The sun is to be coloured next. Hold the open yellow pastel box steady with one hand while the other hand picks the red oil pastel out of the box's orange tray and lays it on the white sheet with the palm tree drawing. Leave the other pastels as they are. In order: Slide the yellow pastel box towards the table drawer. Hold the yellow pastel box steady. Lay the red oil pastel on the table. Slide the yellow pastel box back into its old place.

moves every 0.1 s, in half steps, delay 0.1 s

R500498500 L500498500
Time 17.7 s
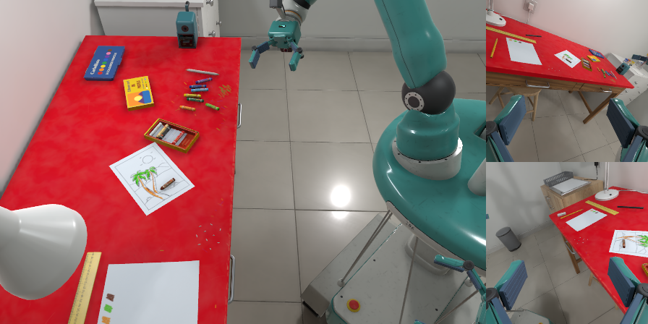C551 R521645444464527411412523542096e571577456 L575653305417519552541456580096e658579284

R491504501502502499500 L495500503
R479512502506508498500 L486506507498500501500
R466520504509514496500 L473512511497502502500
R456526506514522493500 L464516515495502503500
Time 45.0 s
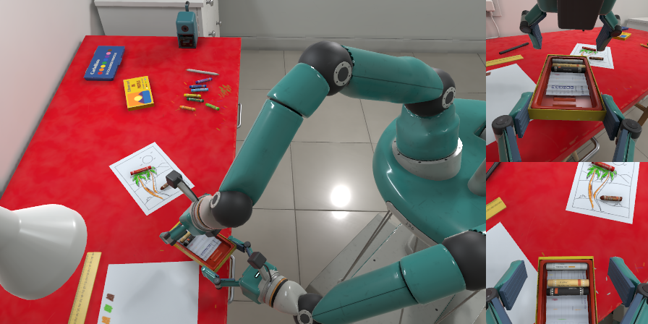C551 R468686359450578538560500580096e538602383 L489695343422518561562500579078e593644314

hold
hold
R500510500
R500522500499498498500
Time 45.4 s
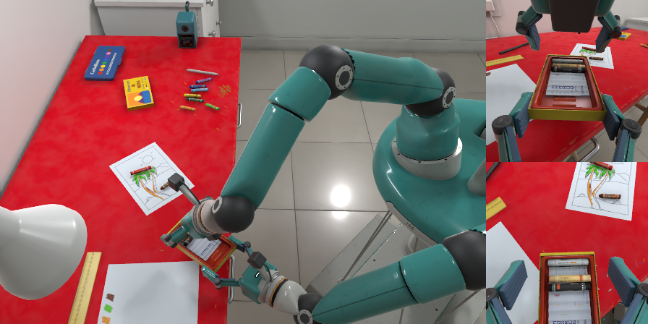C551 R468686358450577538561500579096e538603381 L489695343422518561562500579078e593644314

R500524500
R501518502
R503510501
R503504501
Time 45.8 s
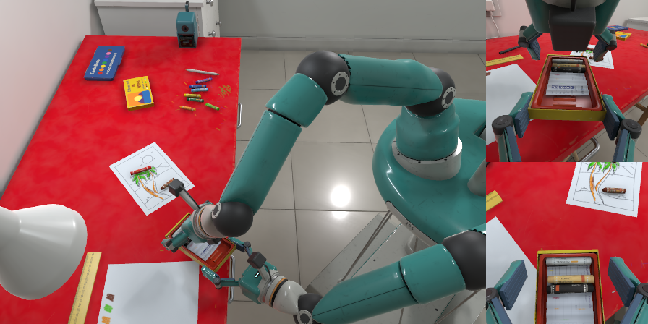C551 R468691358450578538560500580096e537605381 L489695343422518561562500579078e593644314

hold
hold
R501498502500500500475
hold
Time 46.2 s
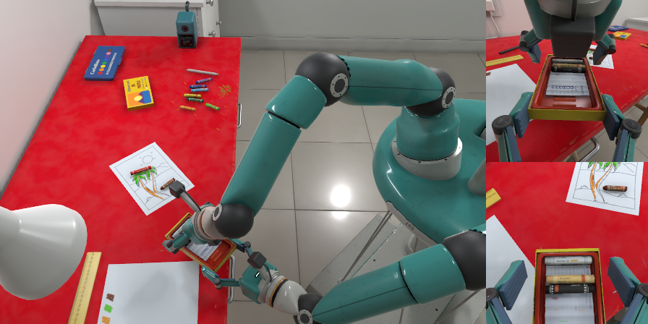C551 R468692358450578538560500580096e537605381 L489695343422518561562500579078e593644314

hold
hold
hold
hold
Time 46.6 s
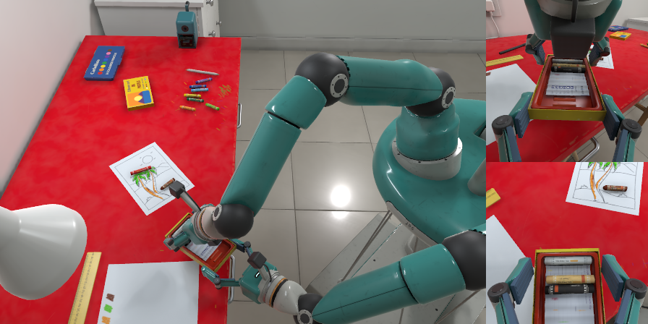C551 R468692358450578538560500580078e537605381 L489695343422518560561500579078e593644314

hold
hold
hold
hold
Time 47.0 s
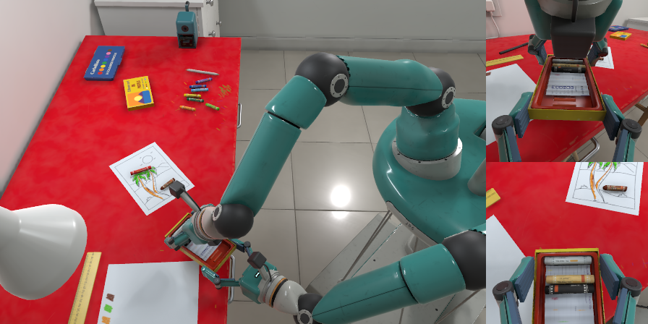C551 R468692358450578538560500580077e537605381 L489695343422518560561500579078e593644314

L501498502500500500518
L504496499
R501498502 L515494490
L529490478
L544482465
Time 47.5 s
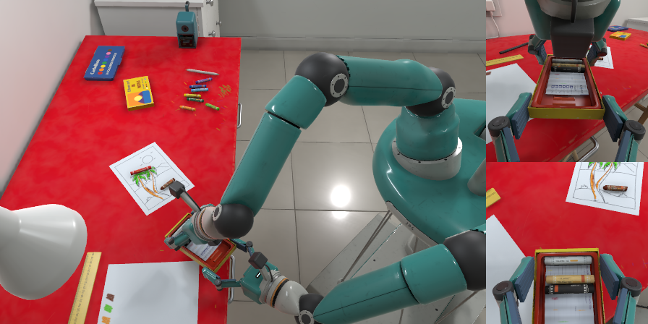C551 R468692358450578538560500580077e537605381 L490695342422518560561500579087e594643313

R500496500 L556470457
L557454456
R501496504 L550442464
R497496517500498500500 L536446475
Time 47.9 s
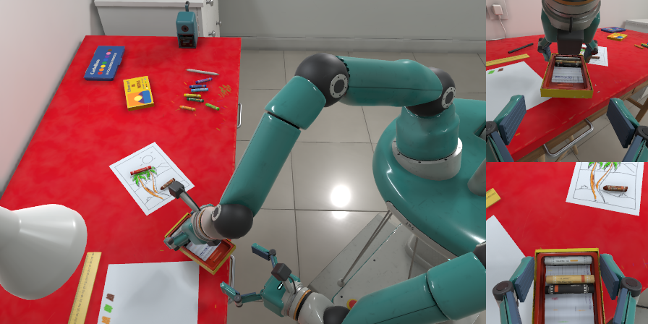C551 R468692358450578538560500580077e537606381 L500689333422517560561500579096e598630303

R492496532 L525460483
R486498551500498500500 L513478491
R482498566500496500500
R477496581500496500500
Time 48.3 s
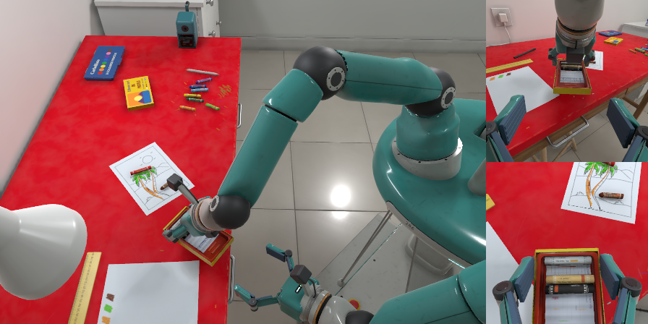C551 R466692365450578537559500581077e536604385 L506681329422518560561500579096e603620299

R476496589500494500500
R475496592500494500500
R476496593500494500500
R475496592500496500500
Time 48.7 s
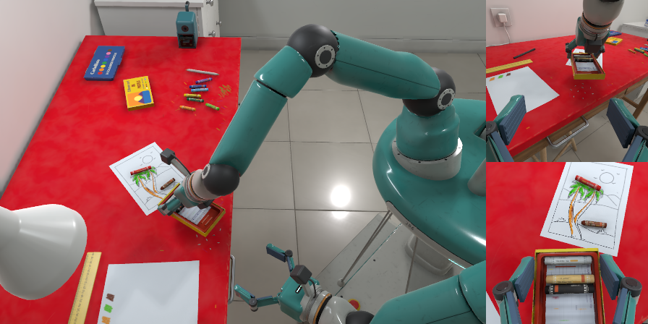C551 R460692385448578535555500583077e533600401 L506681329422518560561500579096e602620299

R473496593500496500500
R475498592500496500500
R475496592500494500500
R475496592500494500500
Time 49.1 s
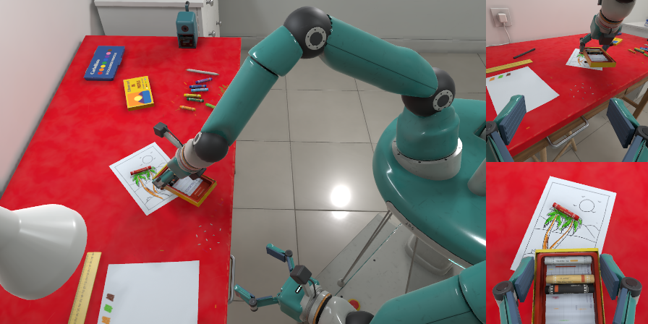C551 R455692403447578534553499585077e533599409 L506681329422518561561500579096e602620299

R473496593498494501500
R475496592
R475496592500496500500
R475496592500494500500
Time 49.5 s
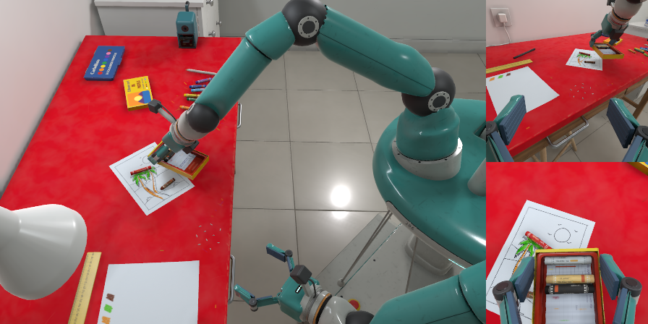C551 R449692422446578531550500587077e533600420 L506681329422518560561500579096e602620299

R473498593501494502500
R475506592501494502500
R476516586
R479528569500496500500
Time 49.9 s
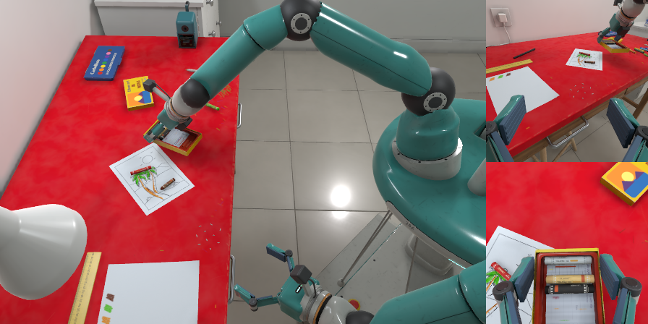C551 R442694444445578529545500589077e532606432 L506681329422518560561500579096e602620299

R486538551
R493540529
R498534511
R501524502
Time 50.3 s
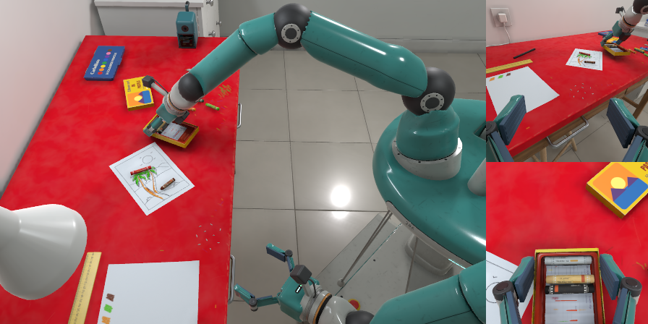C551 R439702453444578528544500590077e529614435 L506681329422518560561500579096e602620299

R500516500
R500510500
hold
R503500501
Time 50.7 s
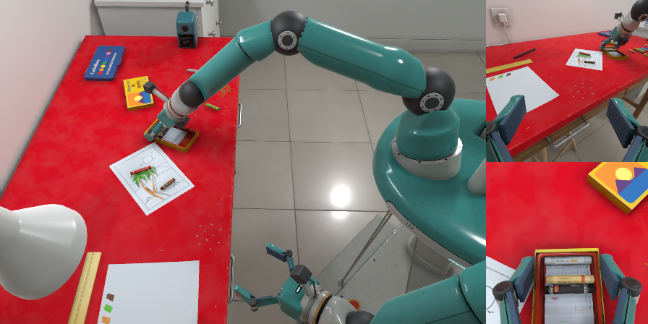C551 R439705454444578528544500590077e529616435 L506681329422518560561500579096e602620299

hold
R503500501500500500518
R501498502
R500496500
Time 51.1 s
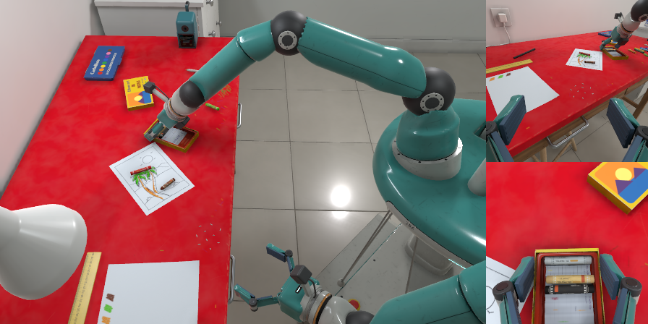C551 R439705453444578528544500590077e529616435 L506681329422518560561500579096e602620299

R498484501
R500468500
R509454496
R520446491
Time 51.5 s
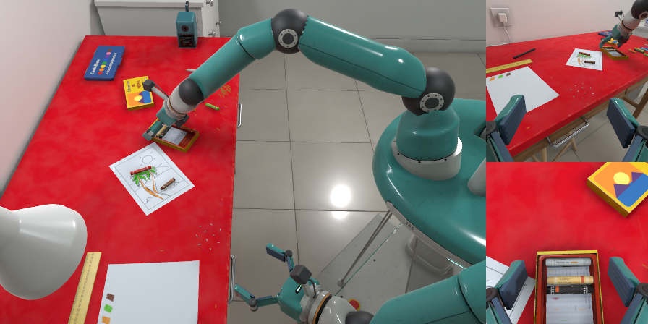C551 R439701453444578528544500590096e530611435 L506681329422518560561500579096e602620299

R530436487
R536436483
R535446484
R525462488
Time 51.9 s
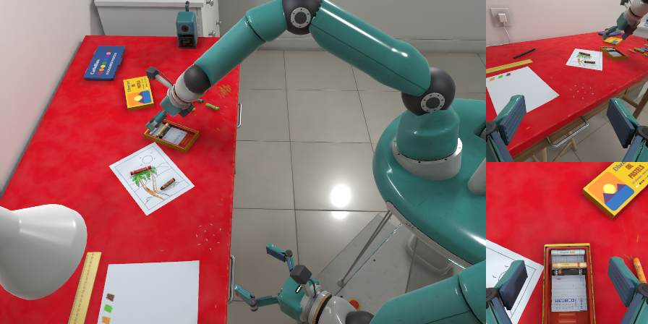C551 R446689450443578528544500590096e536598434 L506681329422518561561500579096e602620299

R513480494
hold
hold
hold
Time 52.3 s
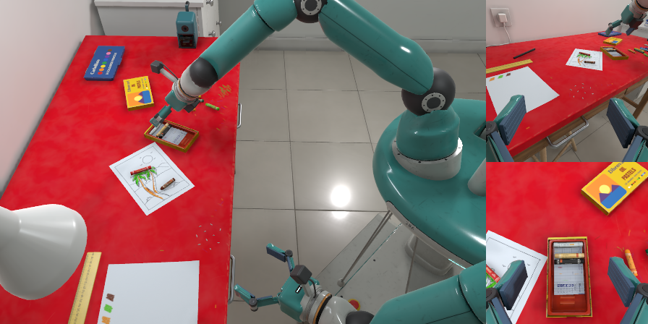C551 R448685449444578528544500590096e538596434 L506681329422518560561500579096e602620299

hold
hold
hold
hold
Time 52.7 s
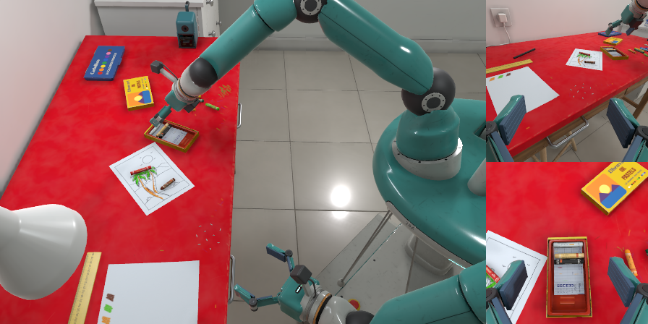C551 R448685449444578528544500590096e538596434 L506681329422518560561500579096e602620299

hold
hold
hold
hold
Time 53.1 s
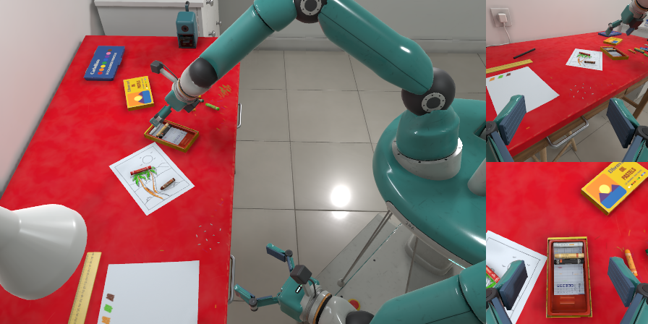C551 R448685449444578528544500590096e538596434 L506681329422518560561500579096e602620299

done
